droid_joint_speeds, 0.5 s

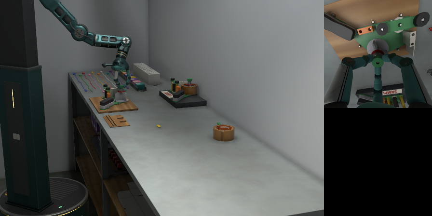R joints 58 33 51 -34 -104 -62, 261 -401 906, 1 0 -100, 100 3 1, 24, tips 0 -20 152, 18 10 152, -17 10 152. Torso joints 835. Base. Camera -2024 -1818 1526, 86 43 -27, 45 -89 0

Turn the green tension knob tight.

[0.13, 0.43, -0.88, 0.64, -0.06, 1.25, 0.94, 0.000, -0.006, 0.003, 0.006, 0.003, 0.003, -0.007, 0.003, 0.005, 0.000, 0.000, 0.000, 0.000]
